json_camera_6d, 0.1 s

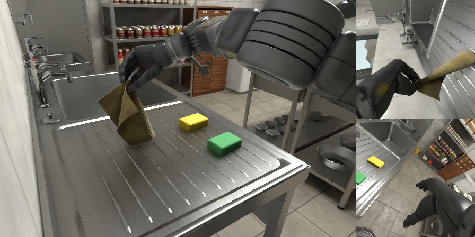R 403 -193 672, -2 90 44, -53 -38 76, 96, tips 15 -12 123, 21 106 124, 4 106 125, -13 107 122, -28 104 102. L -127 -84 610, -63 75 -19, 63 36 -69, 1, tips 15 -37 125, 21 -53 126, 4 -54 125, -13 -48 121, -27 -50 109. Camera 1281, 2 -90 -44
{"right": {"position": [0.403, -0.193, 0.672], "rotation": [-0.849, 0.217, -0.481, -0.528, -0.383, 0.758], "gripper": 0.096, "thumb": [0.015, -0.012, 0.123], "index": [0.021, 0.106, 0.124], "middle": [0.004, 0.106, 0.125], "ring": [-0.013, 0.107, 0.122], "little": [-0.028, 0.104, 0.102]}, "left": {"position": [-0.127, -0.084, 0.610], "rotation": [0.453, 0.557, 0.697, 0.627, 0.357, -0.693], "gripper": 0.001, "thumb": [0.015, -0.037, 0.125], "index": [0.021, -0.053, 0.126], "middle": [0.004, -0.054, 0.125], "ring": [-0.013, -0.048, 0.121], "little": [-0.027, -0.050, 0.109]}}

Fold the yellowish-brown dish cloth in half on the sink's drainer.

{"right": {"position": [0.402, -0.193, 0.672], "rotation": [-0.849, 0.217, -0.481, -0.527, -0.384, 0.758], "gripper": 0.096, "thumb": [0.015, -0.012, 0.123], "index": [0.021, 0.106, 0.124], "middle": [0.004, 0.106, 0.125], "ring": [-0.013, 0.107, 0.122], "little": [-0.028, 0.104, 0.102]}, "left": {"position": [-0.118, -0.035, 0.584], "rotation": [0.533, 0.452, 0.715, 0.627, 0.356, -0.693], "gripper": 0.000, "thumb": [0.015, -0.039, 0.124], "index": [0.021, -0.053, 0.125], "middle": [0.004, -0.054, 0.125], "ring": [-0.013, -0.048, 0.121], "little": [-0.027, -0.050, 0.109]}}
